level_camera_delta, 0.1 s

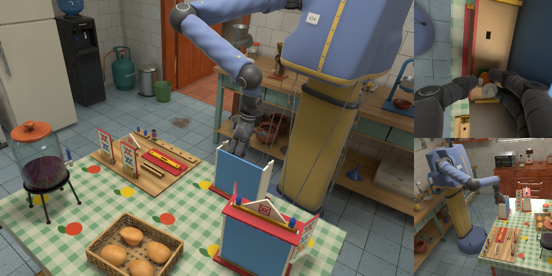R 171 716 947, -10 98 -15, -55 -18 -82, 17, tips 0 -21 176, 15 18 178, -15 19 178. Base. Camera 880, 3 55 84, 100 -6 0

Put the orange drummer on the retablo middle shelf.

R499500500500500500501t500499500i500501500m500501500
